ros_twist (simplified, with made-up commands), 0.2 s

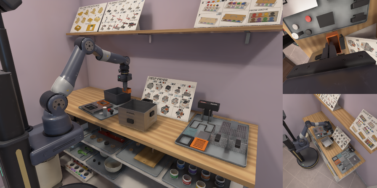R 598 -49 190, 0 0 -100, 100 -9 0, 2. Base. Camera -357 -882 563, 78 55 -31, 58 -82 0

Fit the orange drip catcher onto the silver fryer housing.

twist: {linear: {x: -0.183, y: -0.159, z: 0.033}, angular: {x: 0.01, y: 0.02, z: 0.16}}
gripper: {position: 0.000}
cmd_vel: {linear: {x: 0.000, y: 0.000}, angular: {z: 0.00}}
